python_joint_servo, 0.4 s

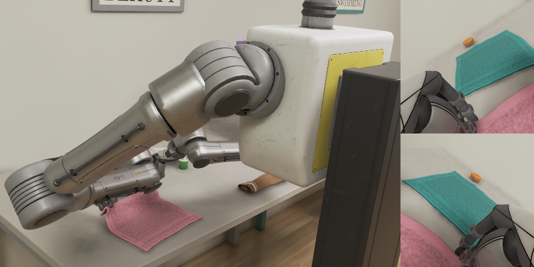R joints 30 28 -61 106 6 -71 67, 582 -44 53, 3 9 -100, 99 15 4, 0, tips 20 58 128, 27 62 137, 6 50 130, -11 54 132. L joints 36 43 -75 115 3 -77 95, 558 132 61, 8 -7 -99, -99 -12 -7, 0, tips 19 -50 131, 25 -63 136, 5 -60 135, -11 -54 131. Torso joints 826. Base. Camera -419 802 667, 66 -69 -31, -71 -70 7
right.servo_j([0.520, 0.487, -1.062, 1.849, 0.098, -1.246, 1.175])
right.gripper.move(0.000)
right.move_thumb(0.020, 0.058, 0.128)
right.move_index(0.027, 0.062, 0.137)
right.move_middle(0.006, 0.050, 0.130)
right.move_ring(-0.011, 0.054, 0.132)
left.servo_j([0.622, 0.756, -1.308, 2.015, 0.049, -1.345, 1.666])
left.gripper.move(0.000)
left.move_thumb(0.019, -0.050, 0.131)
left.move_index(0.025, -0.063, 0.136)
left.move_middle(0.005, -0.060, 0.135)
left.move_ring(-0.011, -0.054, 0.131)
torso.move(0.826)
base.move(0.000, 0.000, 0.000)

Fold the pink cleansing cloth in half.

right.servo_j([0.452, 0.520, -1.090, 1.997, -0.076, -1.313, 1.250])
right.move_thumb(0.022, 0.079, 0.115)
right.move_index(0.020, 0.035, 0.125)
right.move_middle(0.006, 0.048, 0.129)
right.move_ring(-0.011, 0.053, 0.132)
left.servo_j([0.577, 0.767, -1.336, 2.115, -0.095, -1.422, 1.697])
left.move_thumb(0.022, -0.080, 0.114)
left.move_index(0.021, -0.036, 0.124)
left.move_middle(0.005, -0.049, 0.130)
